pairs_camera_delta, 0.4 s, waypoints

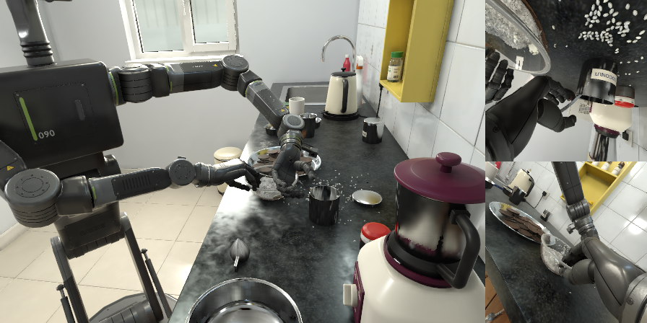R 17 72 909, 58 61 55, 71 -71 5, 0, tips 16 41 124, 22 54 125, 5 56 125, -12 62 121, -28 52 109. L 157 59 785, 30 34 -89, 56 -82 -12, 36, tips 15 -21 125, 21 -72 125, 4 -72 125, -12 -73 122, -28 -75 109. Camera 1410, -6 -90 -42

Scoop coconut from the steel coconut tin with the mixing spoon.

R: position x=+0 y=+0 z=+0 rotation rx=+0.2 ry=+0.0 rz=+0.0 grip=+1 thumb thumb_x=+6 thumb_y=+23 thumb_z=-10 index index_x=-3 index_y=-22 index_z=-11 middle middle_x=+0 middle_y=-5 middle_z=-2 ring ring_x=+0 ring_y=-3 ring_z=-1 little little_x=+0 little_y=+0 little_z=+0 | L: position x=+0 y=+0 z=+1 grip=+1 thumb thumb_x=+0 thumb_y=+0 thumb_z=+0 index index_x=+0 index_y=+0 index_z=+0 middle middle_x=+0 middle_y=+0 middle_z=+0 ring ring_x=+0 ring_y=+0 ring_z=+0 little little_x=+0 little_y=-1 little_z=+0
